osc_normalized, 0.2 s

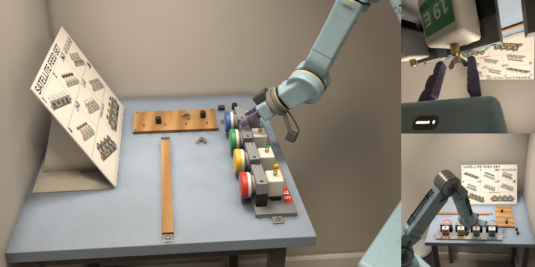R 583 -25 94, 71 24 -66, -30 95 1, 40. Base. Camera -3 929 692, 53 -69 -49, -80 -61 -1

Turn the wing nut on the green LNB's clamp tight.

[0.002, 0.009, 0.008, -0.075, 0.237, 0.013, -0.10, 0.000, 0.000, 0.000]
